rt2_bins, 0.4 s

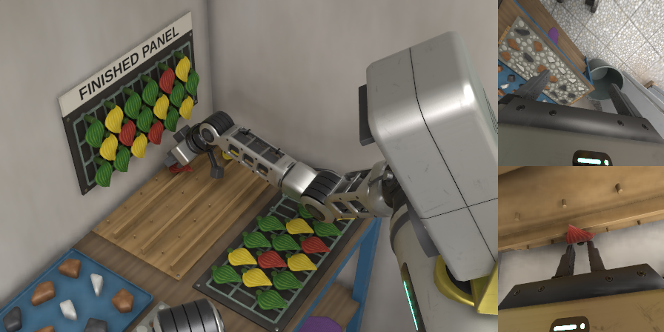R 480 -680 38, 54 -40 -74, 60 80 0, 24. L 385 123 299, 0 0 -100, 0 100 0, 110. Base. Camera 337 470 1042, -3 -74 -67, -100 4 -1

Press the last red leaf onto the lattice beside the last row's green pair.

0 133 124 120 128 128 128 217 128 128 128 128 128 128 0 128 128 128
